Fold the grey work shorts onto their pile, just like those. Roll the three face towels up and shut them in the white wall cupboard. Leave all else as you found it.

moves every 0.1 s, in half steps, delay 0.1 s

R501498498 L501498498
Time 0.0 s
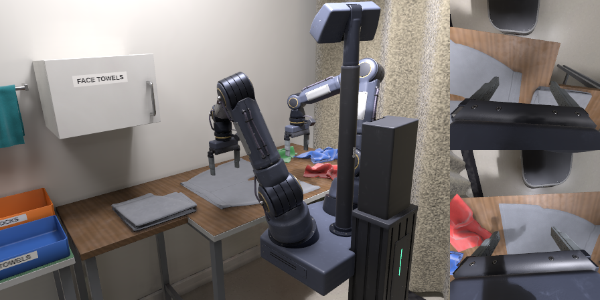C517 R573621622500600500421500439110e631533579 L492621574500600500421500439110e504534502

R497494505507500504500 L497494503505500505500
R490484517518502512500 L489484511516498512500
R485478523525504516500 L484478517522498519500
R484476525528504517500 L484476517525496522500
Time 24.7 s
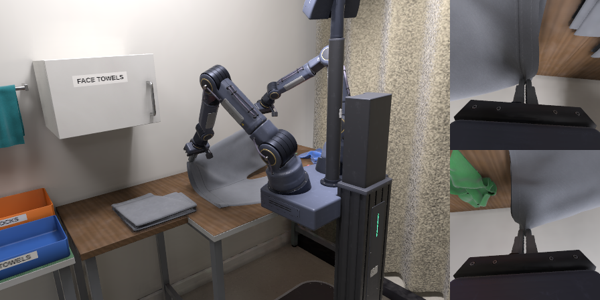C517 R533602713461575553419500442004e620520650 L449634652462575554418500442003e490531569

B458501500
B446501500
B439501500
B435501500
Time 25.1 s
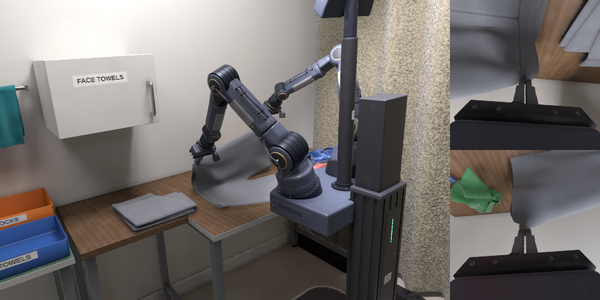C517 R545601697461575554419500442004e632520633 L460634637462575554418500442003e502531552

B436502500
B440501500
B447501500
B456501501
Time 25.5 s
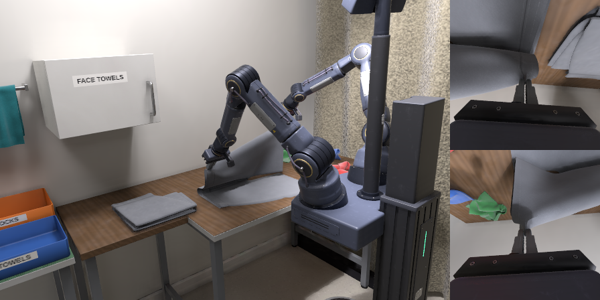C517 R560601677461575554419500442004e646520613 L475634616462575554418500442003e516531533

B469501501
B483500500
hold
hold
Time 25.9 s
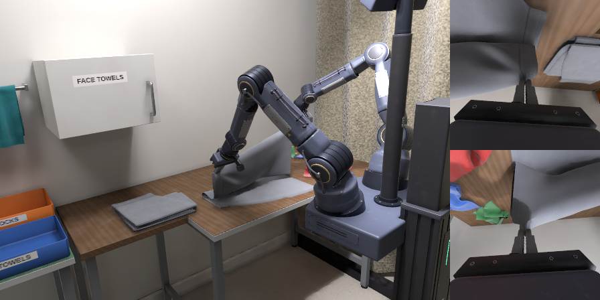C517 R566601667461575554419500442004e651520606 L482634607462575554418500442003e521531526

hold
hold
R503496495 L503496497
hold
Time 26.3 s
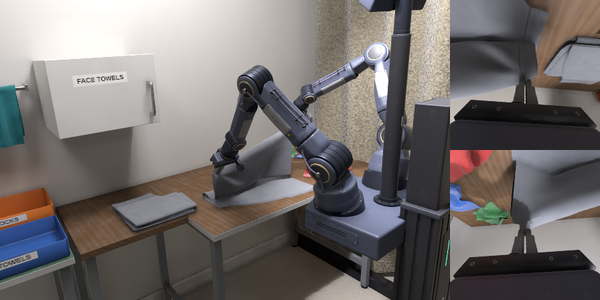C517 R566601668461575554419500442004e651520606 L482634607462575554418500442003e521531526

hold
hold
hold
hold
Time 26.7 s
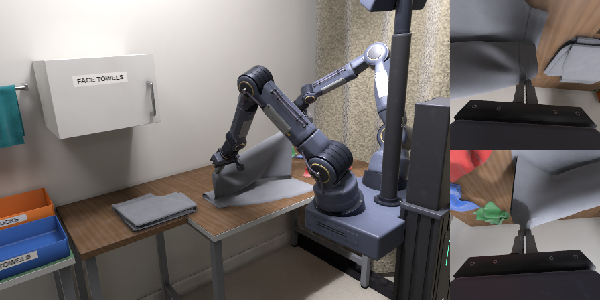C517 R566602668461575554419500442004e651520607 L482634607462575554418500442003e521531526

hold
hold
hold
hold
